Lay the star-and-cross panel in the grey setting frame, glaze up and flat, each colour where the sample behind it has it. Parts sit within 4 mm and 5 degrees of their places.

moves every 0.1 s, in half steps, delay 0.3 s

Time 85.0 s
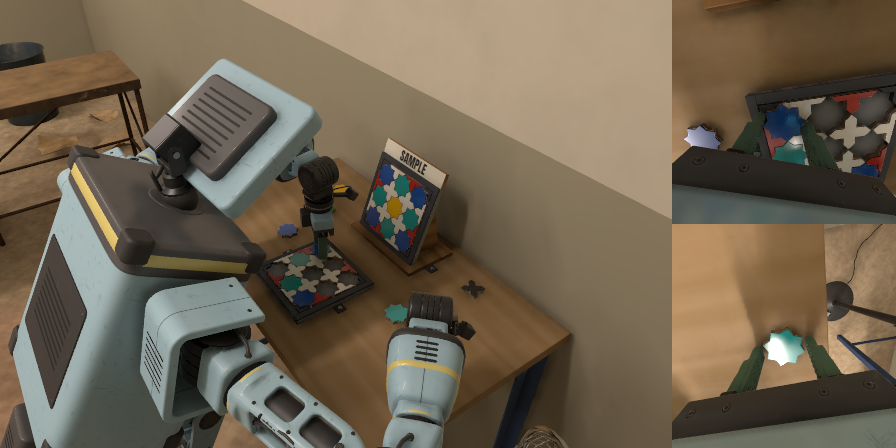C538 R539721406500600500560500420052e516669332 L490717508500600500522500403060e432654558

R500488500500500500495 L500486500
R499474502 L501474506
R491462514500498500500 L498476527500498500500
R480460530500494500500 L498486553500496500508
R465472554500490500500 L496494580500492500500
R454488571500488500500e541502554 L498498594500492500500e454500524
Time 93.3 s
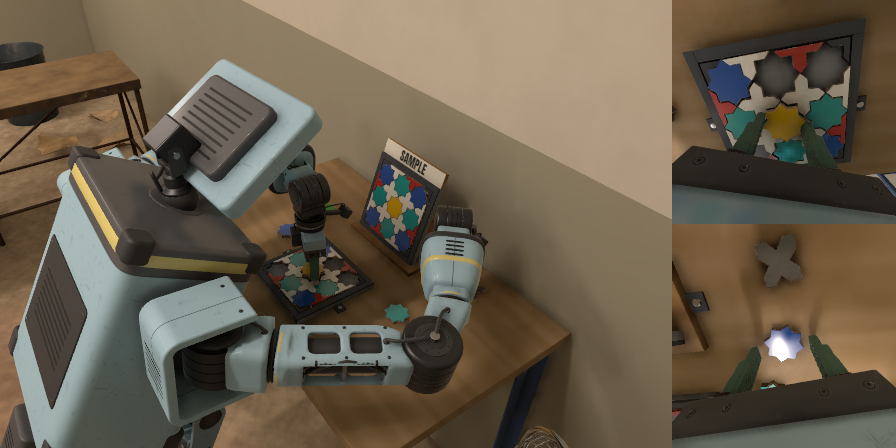C538 R558719465500600500566500425067e537673391 L486715487500600500522500402052e441651549

hold
R500500500500500500481 L500500500500500500510
L500500500500500500508
hold
hold
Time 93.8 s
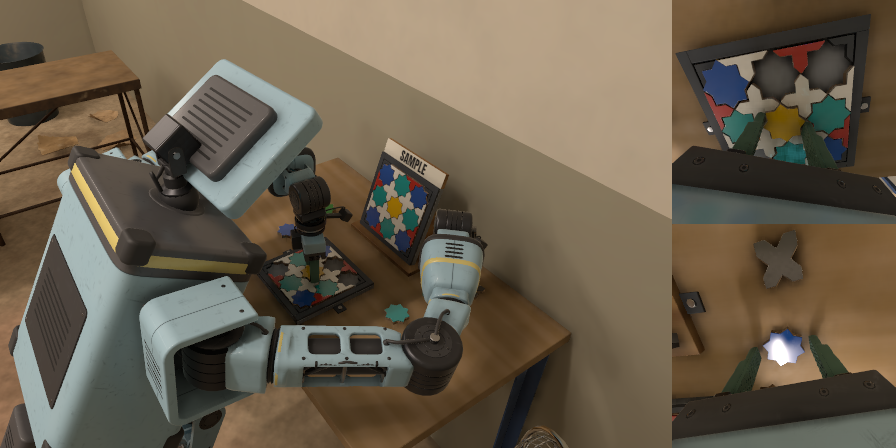C538 R558721465500600500566500425066e537674391 L486717487500600500521500402052e441652549

R500498500 L500498500
R500486500500500500495 L500486500
R497472500 L497474503
R485464506500498500500 L491478524500504500500
R470462511500494500500 L480486549500508500507
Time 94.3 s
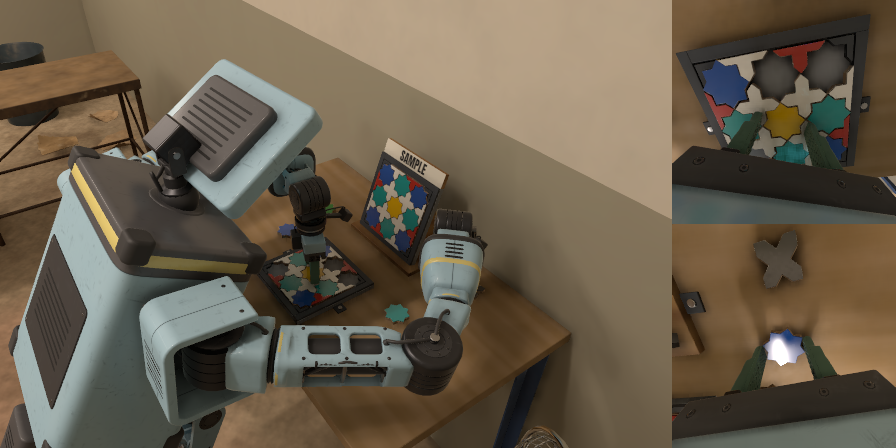C538 R558721465500600500566500425052e537674391 L486716487500600500521500402060e441652549

R448472519500490500500 L471494572500510500500e442494548
R427486525500488500500e500492513 L467498584500514500500
R415496528497488500500 L464500590500516500500
R412498531499488502500 L462498593500514500500
R409502531499488502500 L459504596502514501500
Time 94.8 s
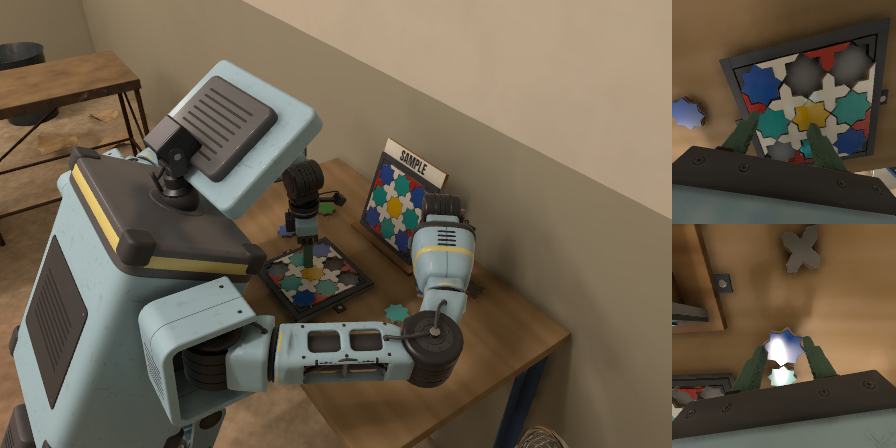C538 R549713468500600500570500429051e537671392 L481712499500600500515500401067e433650556

R409498531502488501500 L462504593502514501500
R409500531502488501500 L467510581502514501500
R410502530500488500500e491498545 L474514566500514500500
R421504526499488502500 L483516546500512500500
R437504523499488502500 L489514529500508500500
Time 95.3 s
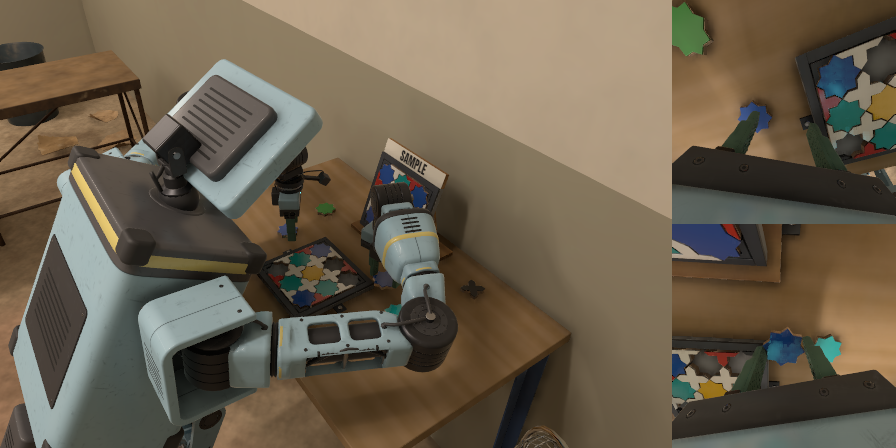C538 R525712476500600500578500437051e536671400 L471713524500600500501500400067e411653569

R457504514500492500500 L494508513
R472502508502494501500
R486502504
hold
hold
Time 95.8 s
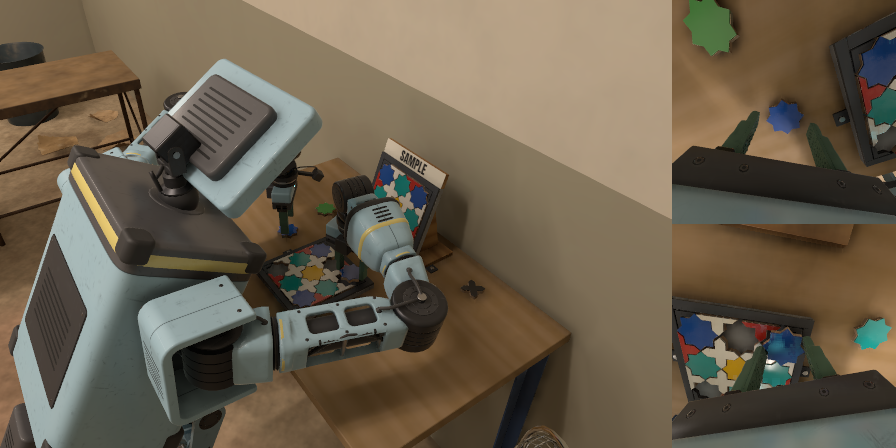C538 R508713482500600500584499445051e534672411 L467716533500600499493499400067e401657572

R500500500
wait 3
R500506500 L501510498
R498512499 L501520498
R500514497 L500522500
R501514498 L500516500e504498498
R500510500 L500512500e500498500
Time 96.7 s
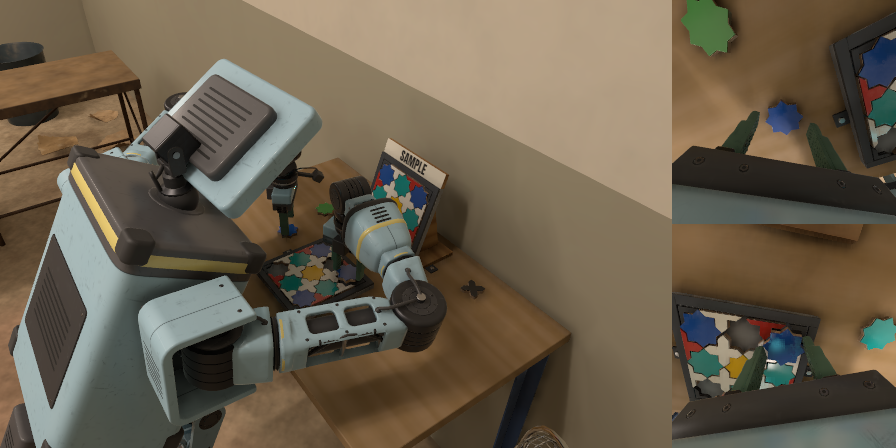C538 R506714482499600500584500446051e534673411 L467717533500600500493500400067e401657572

R500506500 L500506500
R500504500
L500500500
hold
R500500500500502500510 L500502500500500500482
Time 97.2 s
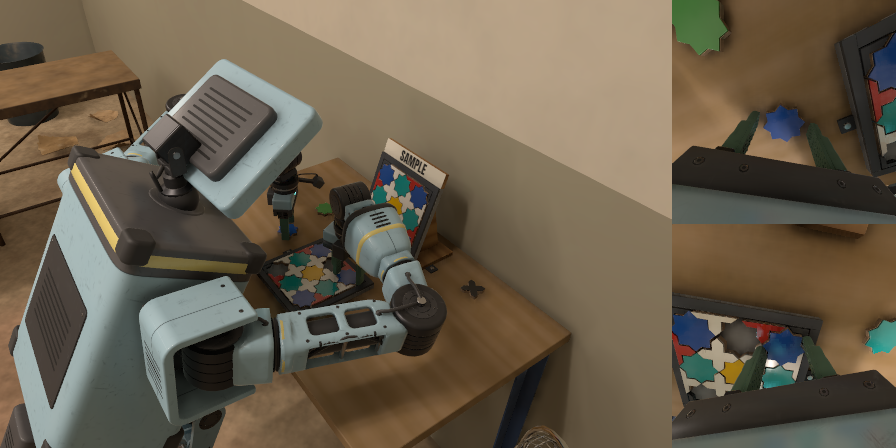C538 R506717482499600500584500446051e534674411 L467721533500600500493500400067e402658572

R500500500500502500508
hold
hold
R500496500 L500496500
R500486500 L500486500500500500495
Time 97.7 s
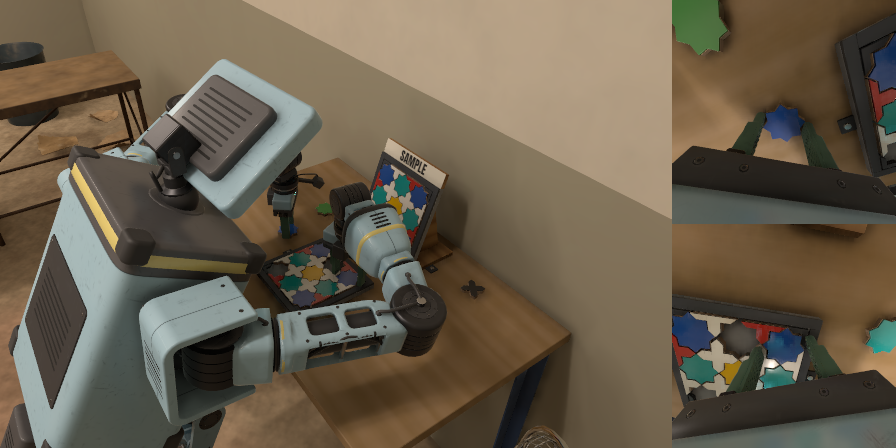C538 R507717482500600500584500445059e534675411 L467721533500600500493500400052e402658572

R503476500 L500474497
R518476484498502499500 L499464486500496500500
R535484467498506499507 L499462470502492501500
R552494452500508500500 L498472446502490501500
R563498443500510500500e514494426 L497486425500486500500
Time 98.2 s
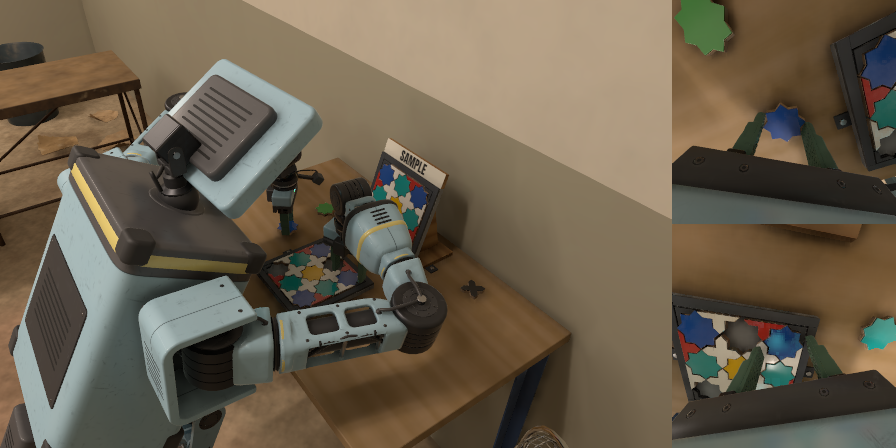C538 R507713482500600500584500445059e534673411 L467717533500600500493500400051e401657572

R569502435500512500500 L496496414500484500500
R569504435500512500500 L497498409500486500500e559484476
R561510444500512500500 L496500408498486499500e561482470
R550516456500510500500 L494502410497486500500e560484469
R534516468500508500500 L495504421499484502500e559488466
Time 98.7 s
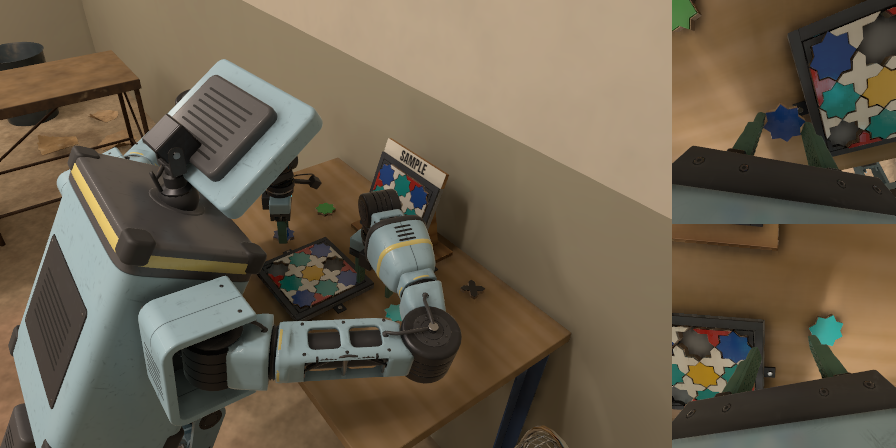C538 R523712467500600500578500438066e537672395 L466712515500600501505501400051e410653569

R522512479498506499500 L495504437500486500500
R510506490 L497504456498490499500
L497504472497492500500
L499502486
hold
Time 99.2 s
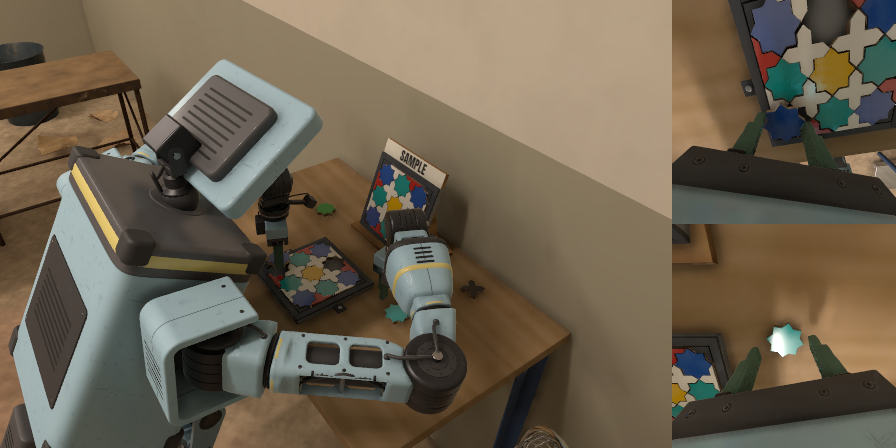C538 R533716458500600499573500432066e537673382 L465713493500600500519500402051e428649559

hold
hold
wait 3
R500512500 L500504500
R500522500 L500510500
R500522500 L500514500
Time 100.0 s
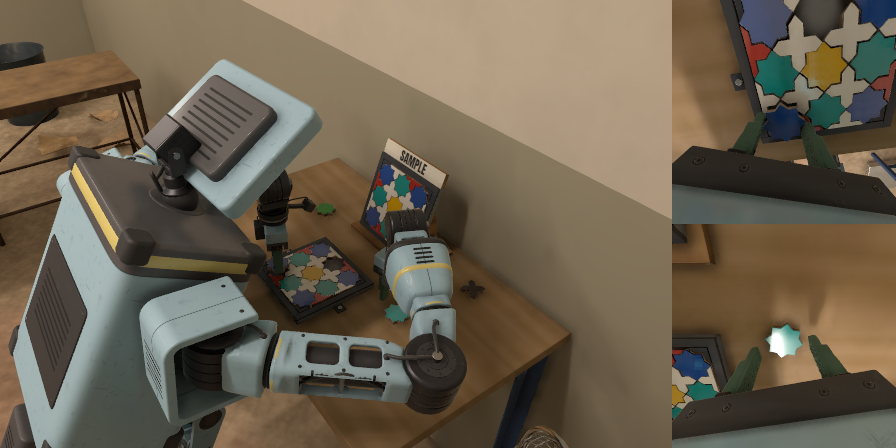C538 R533716458500600499573499432066e537673382 L465713491500600500521500402051e429649558

R500516500 L500514500
R500510500 L500510500
R500506500 L500508500
R500504500
hold
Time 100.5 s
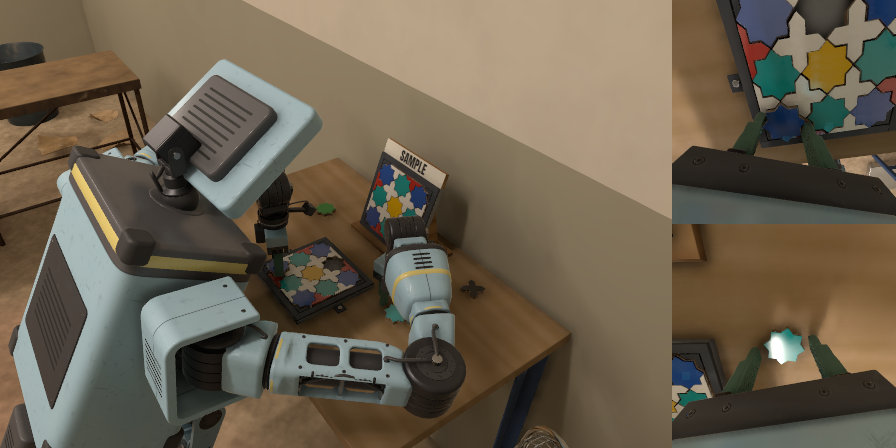C538 R533720458500600499573500432066e537675382 L465716491500600500521500402051e429651558

hold
R500500500502500501482 L500500500501500498510
L500500500501500498508
hold
hold
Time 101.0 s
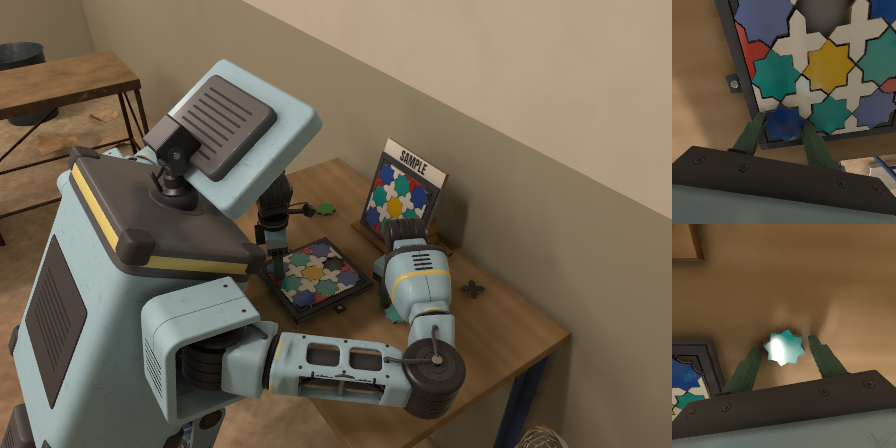C538 R533721458500600499573500432065e537676382 L465717491500600500521500402051e430651559

hold
R500500500500500500495
R500496500 L500498500
R500486500 L500486500
R499472502 L500474503
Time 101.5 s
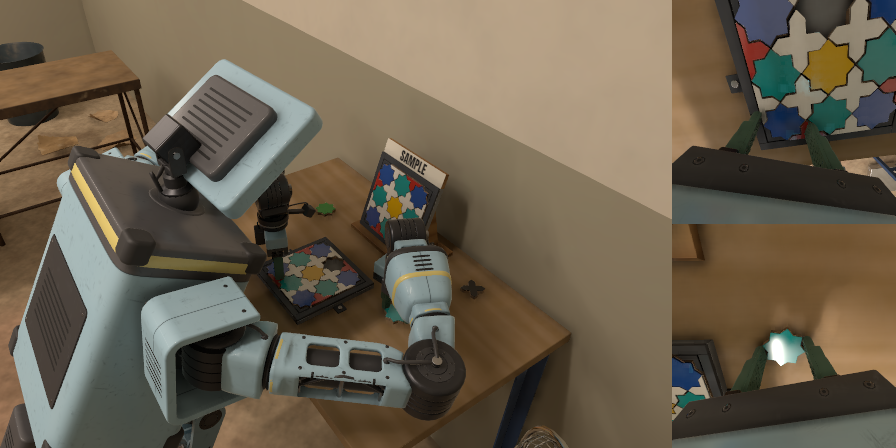C538 R533721458500600500573500432052e537676381 L465717491500600500521500402060e430651558

R487462513500498500500 L495468522500498500500
R471460528500494500500 L490468546500494500540
R452474551498492499500e503484557 L486470567499492502540
R437488567498492499500e499488577 L485468581500492500540
R429496576500492500500e493496587 L482464591500490500532
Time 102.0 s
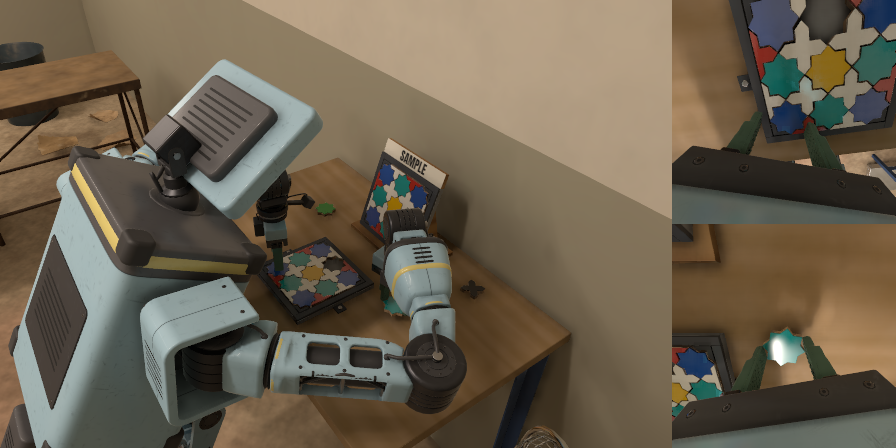C538 R531715460500600500574501433051e537674383 L465711494501600500522500403059e427649560

R425500578502490501500e487500591 L479464594502490501500
R422500581502490501500 L481464596502490501500
R425500578500490500500 L482464594502490501500
R435502569500490500500 L482464594500490500500e425498513
R447506555502492501500 L482466591500492500500e430498509
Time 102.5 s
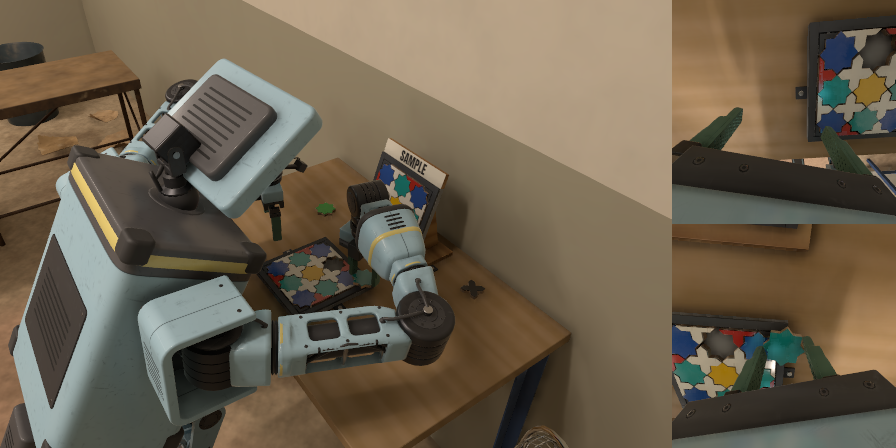C538 R513712479500600500579500439051e536671403 L460702518500600500531500405110e406647569

R463504539502494501500 L483468580502492501500
R477504525501496498500 L488474565502490501500
R488502511 L492482548
R496500505 L494488532501496498500
L497494516
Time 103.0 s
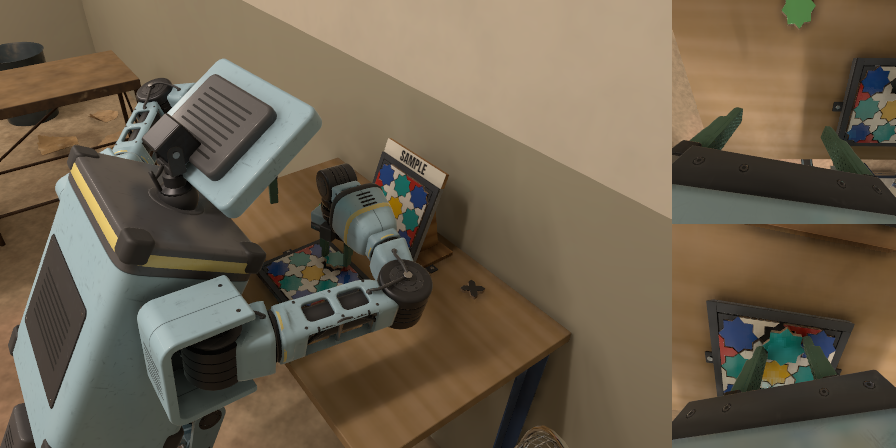C538 R499713494500600500584500445051e529671423 L455693541500600499539500408110e387648573

L499498504502498501500
hold
hold
hold
R500506497
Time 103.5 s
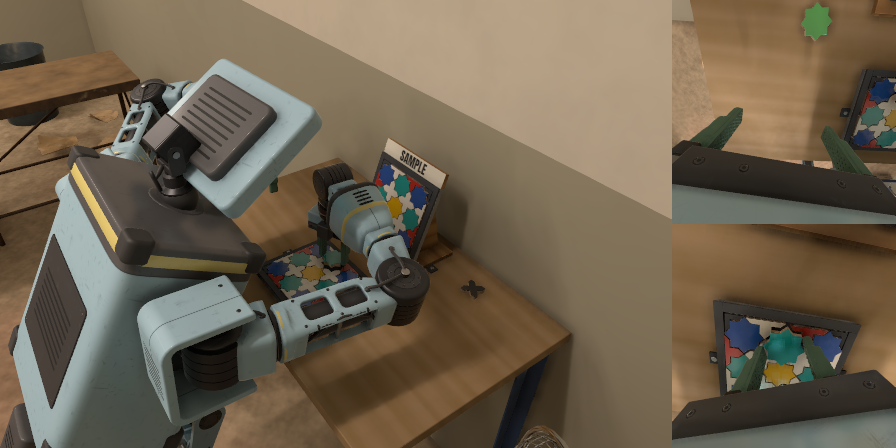C538 R498713495500600500584500446051e528672425 L454690547500600500542500409110e383649573

R500512497500498500500
R500514497
R501514498
R500512500
R500508500500500500510
R500504500500500500509
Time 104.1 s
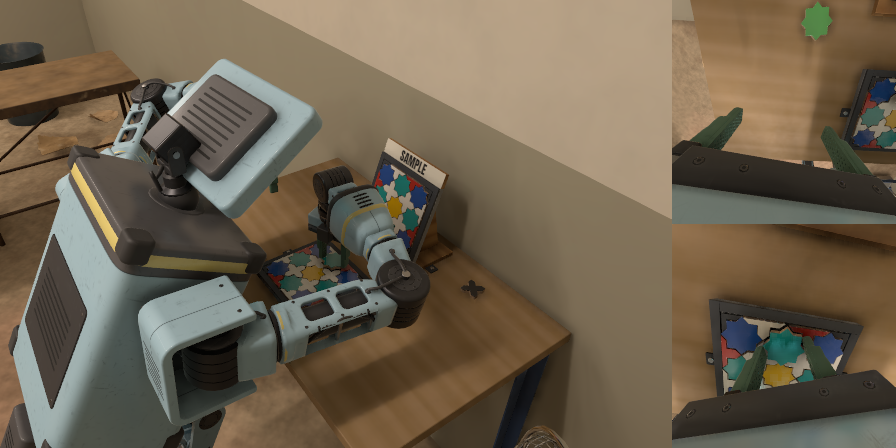C538 R498715495500600500584500446051e528673425 L454690547500600500542500409110e383648573

hold
hold
R500498500
R500486500
R501472498
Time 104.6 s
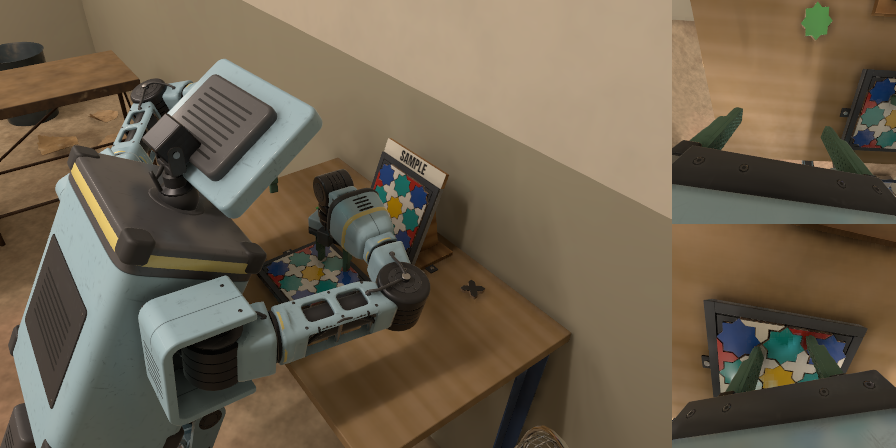C538 R498717494500600500584500446060e529674424 L454690547500600500542500409110e383648573

R507462482500504500500e510468485
R516454462500508500540e520450460
R524446442500512500540e524450442
R527442429499514502540e524460434
R531440422499514502535e522450420
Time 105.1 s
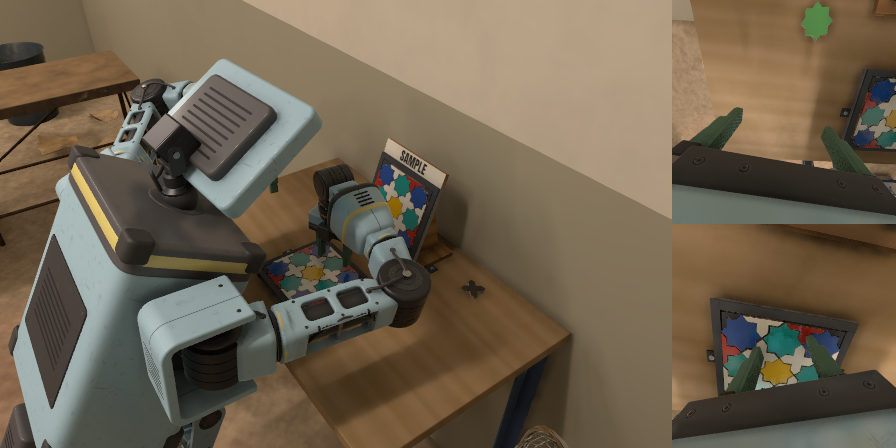C538 R499712493500600500584500445060e529670423 L454691547500600500542500409110e383649573

R532438420500514500500e516446417
R529442428500514500500e513462422
R524454439499514502500e504464436
R517468457499510502500e500464450
R512478473499506502500e497474472 L500500500
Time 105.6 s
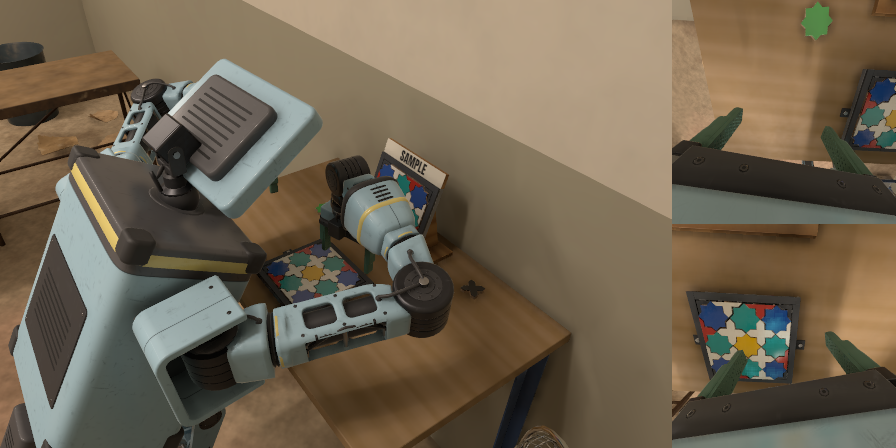C538 R506696474501600501576500435110e535657404 L454690547500600500542500409110e383648573

R505488488498504499500
R503498497
hold
hold
hold
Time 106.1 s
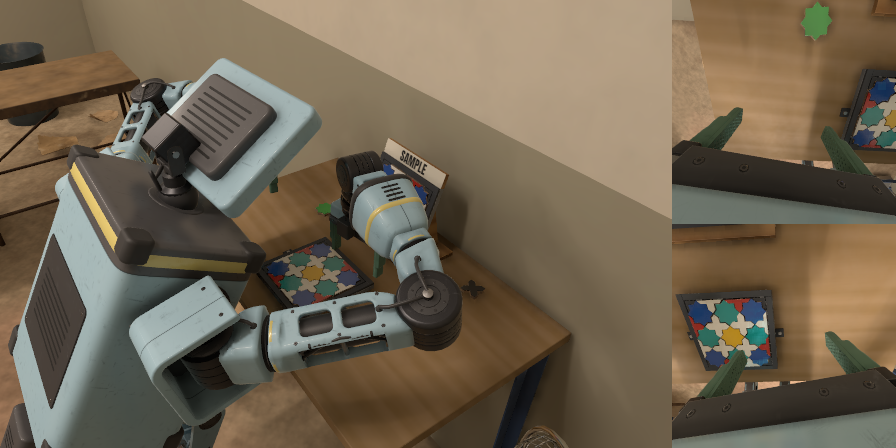C538 R510688464500600500570500429110e536649392 L454690547500600500542500409110e383648573

hold
hold
hold
hold
hold
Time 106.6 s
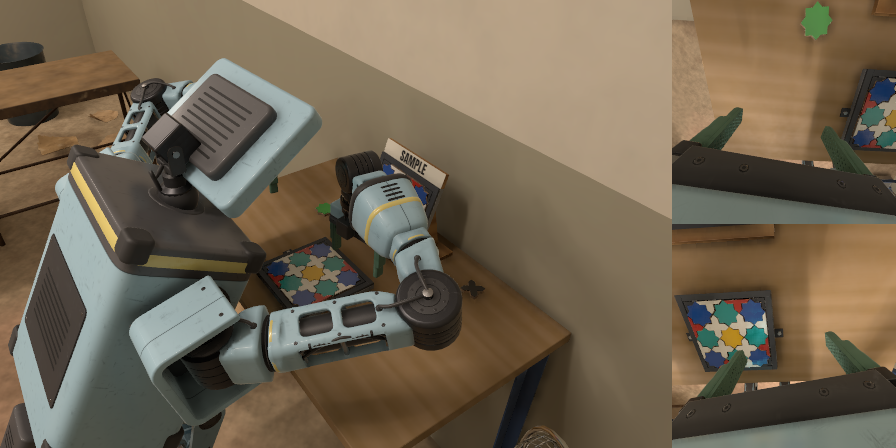C538 R511688464500600500570500429110e536649393 L454690547500600500542500409110e383648573

hold
hold
hold
hold
hold
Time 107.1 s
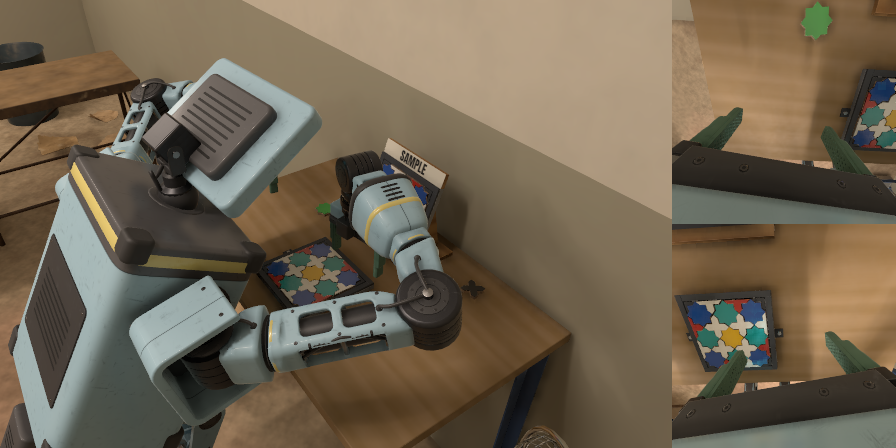C538 R511688464500600500570500429110e536649393 L454690547500600500542500409110e383648573

done
